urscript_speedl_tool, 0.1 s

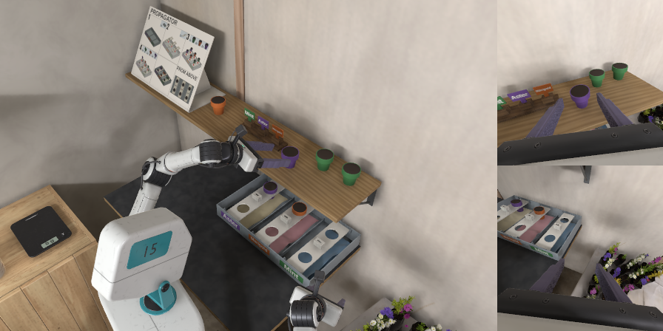R 224 1095 657, 38 71 60, 85 0 -53, 77. L 88 859 1019, 77 43 46, 52 0 -86, 82. Base. Camera 2153, 0 66 75, 100 1 0

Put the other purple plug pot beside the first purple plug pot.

speedl(in_tool([0.000, 0.000, 0.000, 0.00, 0.00, 0.00]), a=5) # right
rq_move(102) # right
speedl(in_tool([0.013, 0.008, 0.054, 0.01, 0.12, 0.03]), a=5) # left
rq_move(98) # left
set_base([0.000, 0.000, 0.00])
